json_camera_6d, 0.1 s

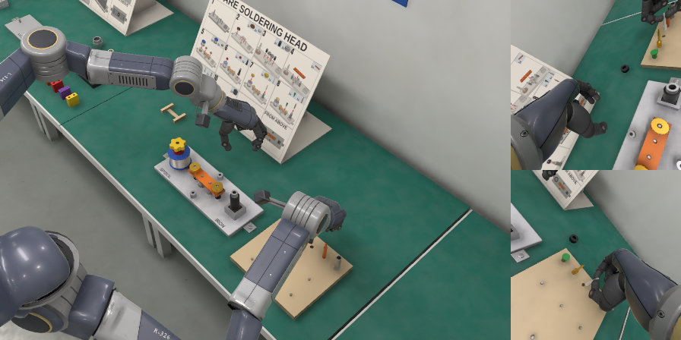R 128 138 1263, 0 67 74, 46 -66 59, 0, tips 17 37 106, 19 52 108, 6 44 63, -10 42 56, -22 42 51. L -32 -60 1398, 0 67 74, -99 8 -7, 48, tips 15 -15 124, 24 -78 125, 6 -78 125, -10 -40 66, -21 -39 60. Base. Camera 1097, 0 -67 -74
{"right": {"position": [0.128, 0.138, 1.263], "rotation": [-0.886, -0.344, 0.310, 0.463, -0.660, 0.591], "gripper": 0.000, "thumb": [0.017, 0.037, 0.106], "index": [0.019, 0.052, 0.108], "middle": [0.006, 0.044, 0.063], "ring": [-0.010, 0.042, 0.056], "little": [-0.022, 0.042, 0.051]}, "left": {"position": [-0.032, -0.060, 1.398], "rotation": [0.106, 0.740, -0.664, -0.994, 0.081, -0.069], "gripper": 0.048, "thumb": [0.015, -0.015, 0.124], "index": [0.024, -0.078, 0.125], "middle": [0.006, -0.078, 0.125], "ring": [-0.010, -0.040, 0.066], "little": [-0.021, -0.039, 0.060]}, "base": [0.000, 0.000, 0.000]}

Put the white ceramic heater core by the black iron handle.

{"right": {"position": [0.126, 0.124, 1.251], "rotation": [-0.886, -0.344, 0.310, 0.463, -0.660, 0.591], "gripper": 0.000, "thumb": [0.018, 0.041, 0.104], "index": [0.020, 0.049, 0.106], "middle": [0.006, 0.044, 0.063], "ring": [-0.011, 0.043, 0.056], "little": [-0.021, 0.041, 0.052]}, "left": {"position": [-0.032, -0.060, 1.398], "rotation": [0.106, 0.740, -0.664, -0.994, 0.081, -0.069], "gripper": 0.049, "thumb": [0.015, -0.015, 0.124], "index": [0.024, -0.078, 0.125], "middle": [0.006, -0.078, 0.125], "ring": [-0.010, -0.040, 0.066], "little": [-0.021, -0.039, 0.060]}, "base": [0.000, 0.000, 0.000]}
